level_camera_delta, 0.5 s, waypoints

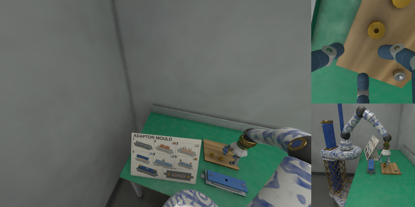R 505 724 314, -1 100 0, 37 1 93, 49, tips 0 -37 147, 27 16 146, -26 15 147. Base. Camera 812, 0 63 78, 100 0 0

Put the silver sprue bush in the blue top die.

R562521588501509499494t500506500i499499500m500500500 B500500500
